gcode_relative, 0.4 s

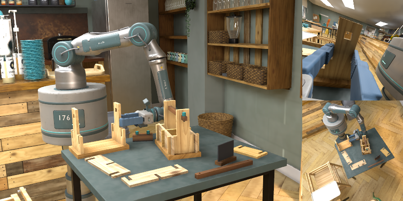R 323 237 111, 33 -94 1, -94 -33 0, 49. Base. Camera 1812 314 481, -98 5 -19, 6 100 -3

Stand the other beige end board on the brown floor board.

G91 G1 X0.0 Y-0.2 Z1.3 A0.0 B0.0 C0.0 S62.2
